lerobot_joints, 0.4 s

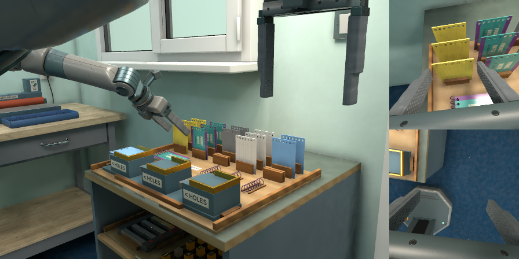R joints 121 46 -107 114 -69 87 -115, 529 -233 290, 0 0 -100, 0 -100 0, 128. L joints 86 56 -104 99 40 -46 68, 781 378 96, 73 1 -69, 0 -100 -1, 87. Torso joints 705. Base. Camera 42 -500 360, 67 71 -23, 72 -69 -3
{"right_j1.pos": 120.7, "right_j2.pos": 45.7, "right_j3.pos": -106.8, "right_j4.pos": 113.9, "right_j5.pos": -68.6, "right_j6.pos": 87.0, "right_j7.pos": -115.4, "right_grip.pos": 100, "left_j1.pos": 86.0, "left_j2.pos": 55.9, "left_j3.pos": -103.5, "left_j4.pos": 98.9, "left_j5.pos": 40.2, "left_j6.pos": -46.3, "left_j7.pos": 67.9, "left_grip.pos": 68, "t1.pos": 704.9, "forward.pos": 0.0, "left.pos": 0.0, "turn_left.pos": 0.0}

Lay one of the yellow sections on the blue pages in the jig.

{"right_j1.pos": 120.7, "right_j2.pos": 45.7, "right_j3.pos": -106.8, "right_j4.pos": 113.9, "right_j5.pos": -68.6, "right_j6.pos": 87.0, "right_j7.pos": -115.4, "right_grip.pos": 100, "left_j1.pos": 85.9, "left_j2.pos": 55.8, "left_j3.pos": -103.4, "left_j4.pos": 99.0, "left_j5.pos": 39.5, "left_j6.pos": -46.5, "left_j7.pos": 68.2, "left_grip.pos": 59, "t1.pos": 704.9, "forward.pos": 0.0, "left.pos": -0.1, "turn_left.pos": 0.0}
